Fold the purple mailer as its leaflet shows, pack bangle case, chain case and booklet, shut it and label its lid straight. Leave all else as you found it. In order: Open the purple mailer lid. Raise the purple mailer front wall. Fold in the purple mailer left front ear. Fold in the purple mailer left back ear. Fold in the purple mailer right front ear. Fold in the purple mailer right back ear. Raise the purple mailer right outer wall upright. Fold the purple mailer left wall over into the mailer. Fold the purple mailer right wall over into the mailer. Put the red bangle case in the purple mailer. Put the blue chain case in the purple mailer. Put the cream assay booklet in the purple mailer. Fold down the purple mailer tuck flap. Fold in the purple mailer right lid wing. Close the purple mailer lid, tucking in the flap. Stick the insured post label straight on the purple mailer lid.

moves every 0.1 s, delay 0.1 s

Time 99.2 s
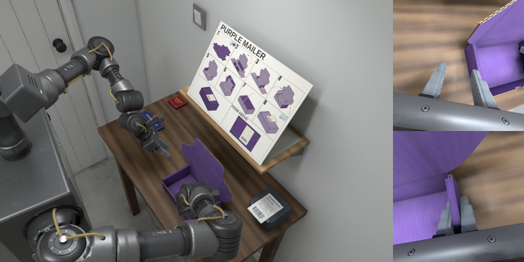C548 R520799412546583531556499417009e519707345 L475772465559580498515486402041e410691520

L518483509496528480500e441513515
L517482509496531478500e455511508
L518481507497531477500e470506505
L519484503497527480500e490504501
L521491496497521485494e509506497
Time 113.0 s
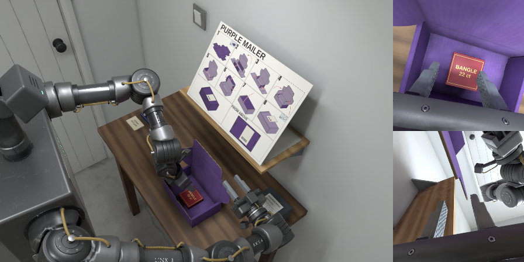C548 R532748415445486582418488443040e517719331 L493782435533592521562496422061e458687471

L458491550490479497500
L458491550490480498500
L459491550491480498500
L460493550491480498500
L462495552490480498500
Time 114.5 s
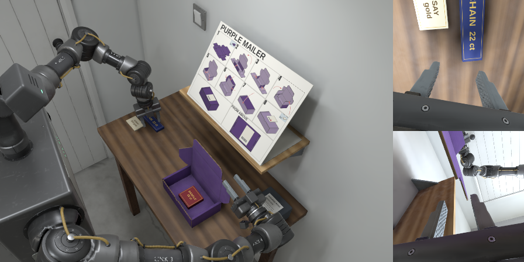C548 R532748416445486582418488444040e517719331 L451786521507600506591492541061e395685526

L495510537496483504500
L498505518
hold
hold
L500499499500500500500
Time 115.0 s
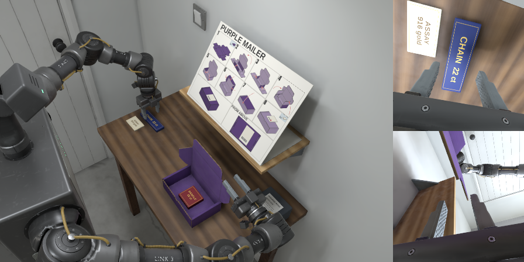C548 R532748416445486582418488444040e517719331 L449791537500600500579500561061e398688525

hold
L500508500
L499523500
L499531499
L500529500
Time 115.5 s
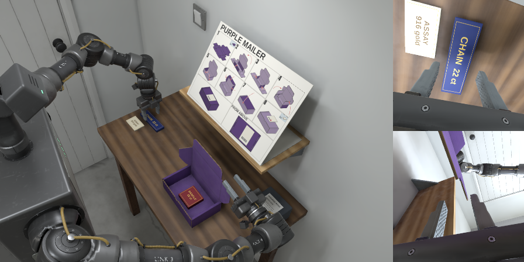C548 R532748415445486582418488444040e517719331 L449795536500600500579500561061e399691524

L500519500500500500480
L499508500
hold
hold
L500500500501500500495
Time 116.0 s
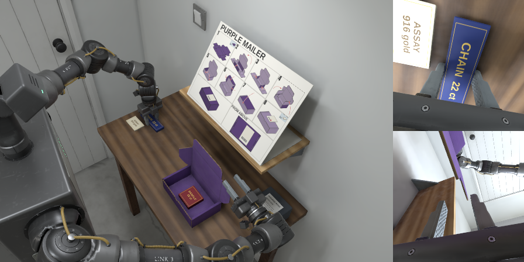C548 R532748416445486582418488444040e517719331 L448803536500600500579500561044e401697522

hold
L501491497500500500500
L501476492e494481505
L503466480503499499500
L505468463508498499500
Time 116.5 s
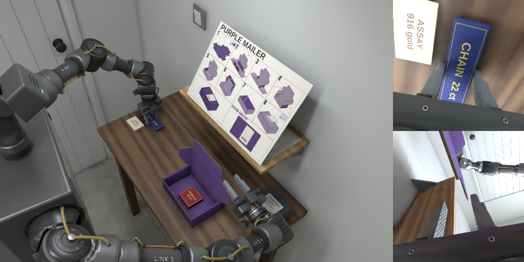C548 R532748416445486582418488444040e517719331 L449799535500600500579500561044e400693523

L507473450512498499500
L509476445513498498500
L509479444512498498500e531493489
L510480443511498499500e547488481
L509479442511498499500e564474469
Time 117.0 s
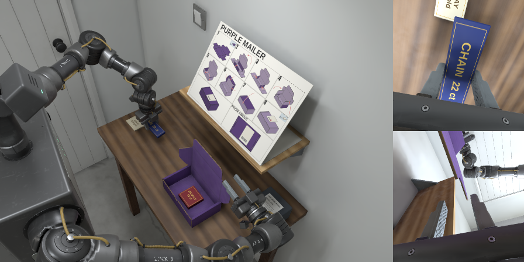C548 R532748415445486582418488444040e517719331 L452786514503598517577487563044e404686523

Re500499502 L509479442512497499500e576465454
L509480442513497499500e583464436
L511481442513497499500e582465419
L515485444509498499500e564475423
L522492443501500500500e542488439
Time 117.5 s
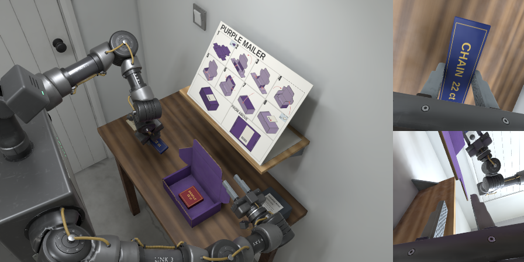C548 R532748415445486582418488444040e517719331 L458775482505592540573470561044e441671497

L528502444493502502500
L535509447487504503500
L539513449485505503500
L541514449484506502500
L540514448484506502500
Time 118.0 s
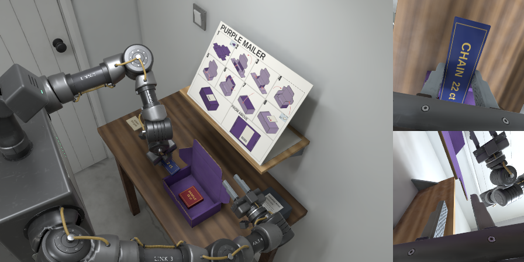C548 R532748416445486582418488444040e517719331 L473776454503595530577479561044e455671477

L540514449484505502500
L537513454485505502500
L532511461487504502500
L523507472491503501500
L511503487
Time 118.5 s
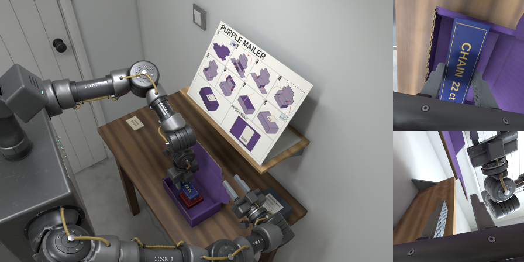C548 R532748415445486582418488444040e517719331 L492783430500600504582498557044e459681467

hold
hold
L499500501
hold
hold
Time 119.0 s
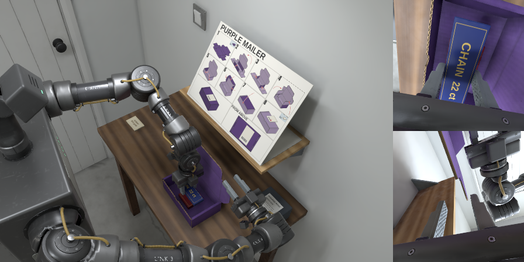C548 R532748416445486582418488444040e517719331 L495783427500600500583500556044e460683465

L500518500
L499534500500499500500
L498538500
L500528500
L500516500
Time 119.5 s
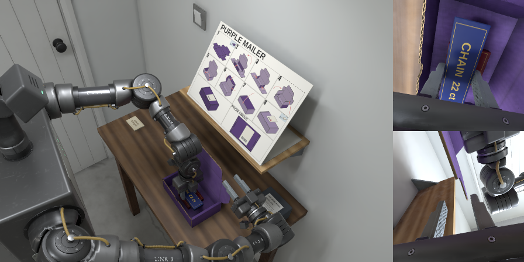C548 R532748415445486582418488444040e517719331 L495794427500600500583500556044e460691463

L500506500500500500513
hold
hold
hold
L500497500e500495501
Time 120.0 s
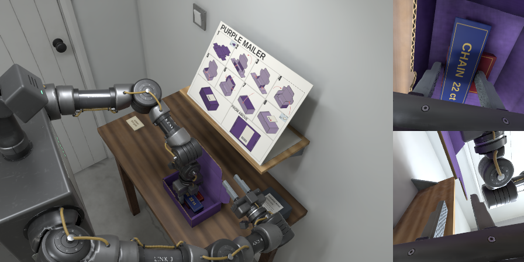C548 R532748415445486582418488444040e517719331 L495798426500600500583500556057e460694462

L498480501e501481505
L495463504500500500521
L481457517
L465465530500499500500
L454475540500498500500
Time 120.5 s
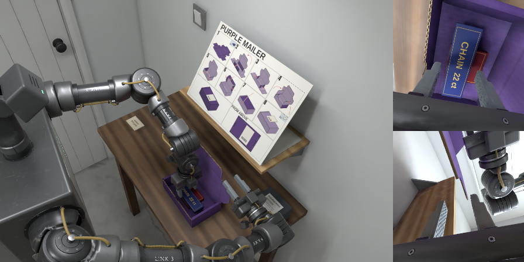C548 R532748415445486582418488443040e517718332 L492786429500600501583499556062e459684468

L451483543500497500500e470483553
L449487543e467483552
L450488543500498500500e463486549
L452490545500498500500e458488549
L455493550500498500500
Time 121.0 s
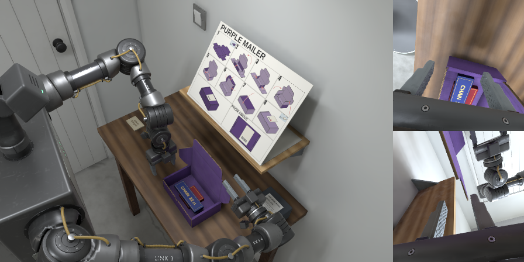C548 R532748416445486582418488443040e517719331 L468777450502600501580498559078e443675495

L463496555
L469500560
L476503561500500501500e447497534
Re500502496 L480506562e446504530
L482509562500500501500e447512525
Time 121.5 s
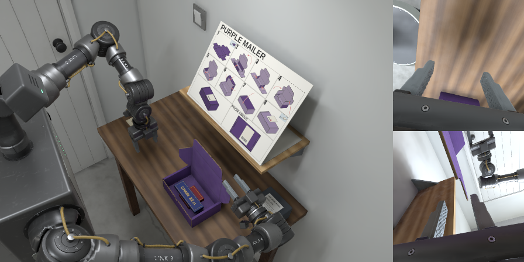C548 R532748416445486582418488444040e517718332 L449775478502600500579499561078e416672517

L479512562
L478515561
L476518559e458515511
L475520558e462516509
L475520556
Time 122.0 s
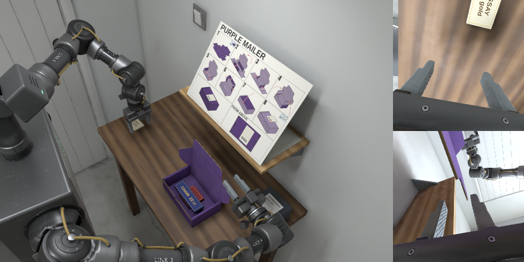C548 R532748416445486582418488444040e517719330 L439782509501600500579500561078e391678527

L477519551
L481515544
L489509526501499501500
L496503509
L501500500500500500500
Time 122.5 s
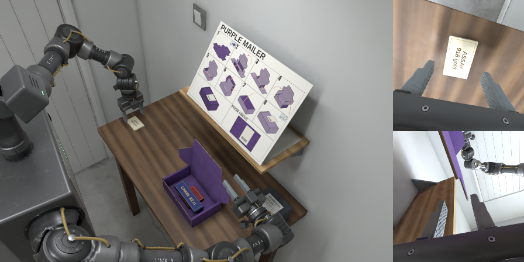C548 R532748416445486582418488444040e517720330 L428791533500600500579500561078e380683529

hold
hold
hold
L500515499
L500529499
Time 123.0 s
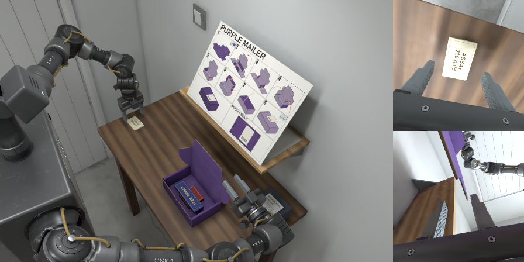C548 R532748416445486582418488444040e517720330 L428791533500600500579500561078e380684529

L500532499e509523497
L500525500501499500473
L500514499
hold
hold
